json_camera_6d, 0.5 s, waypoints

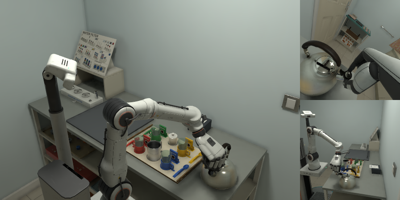R 308 337 1417, 0 88 48, 77 31 -56, 15, tips 21 38 176, 22 88 178, 9 61 94, -13 58 83, -30 58 75. Base. Camera 1113, -1 -88 -48
{"arm": {"position": [0.308, 0.337, 1.417], "rotation": [0.640, -0.371, 0.673, 0.769, 0.308, -0.560], "gripper": 0.015, "thumb": [0.021, 0.038, 0.176], "index": [0.022, 0.088, 0.178], "middle": [0.009, 0.061, 0.094], "ring": [-0.013, 0.058, 0.083], "little": [-0.030, 0.058, 0.075]}, "base": [0.000, 0.000, 0.000]}

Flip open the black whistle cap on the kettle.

{"arm": {"position": [0.312, 0.329, 1.418], "rotation": [0.639, -0.371, 0.673, 0.769, 0.308, -0.560], "gripper": 0.000, "thumb": [0.022, 0.048, 0.174], "index": [0.023, 0.078, 0.175], "middle": [0.009, 0.063, 0.090], "ring": [-0.014, 0.061, 0.079], "little": [-0.031, 0.059, 0.072]}, "base": [0.000, 0.000, 0.000]}
